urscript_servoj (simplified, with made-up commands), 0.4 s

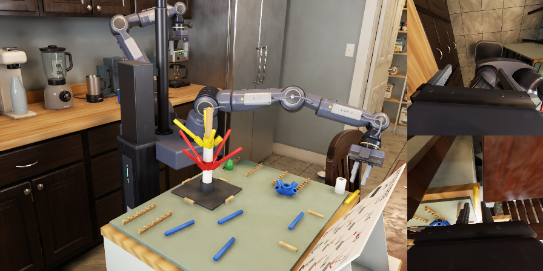R joints 52 67 -36 19 -7 91 111, 268 -771 53, -54 -8 -84, 14 -99 0, 26. L joints -33 -18 -7 99 -21 107 22, 251 250 407, 0 0 -100, 0 -100 0, 110. Torso joints 585. Base. Camera -842 -1180 580, 63 70 -33, 75 -66 2
right: servoj([0.9159, 1.1683, -0.6315, 0.3247, -0.1239, 1.5936, 1.9371])
right: rq_move(195)
left: servoj([-0.5790, -0.3094, -0.1138, 1.7281, -0.3615, 1.8689, 0.3922])
left: rq_move(0)
set_torso([0.585])
set_base([0.000, 0.000, 0.0000])

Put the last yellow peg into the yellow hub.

right: servoj([0.9609, 1.1894, -0.5890, 0.3191, -0.0714, 1.5446, 1.9608])
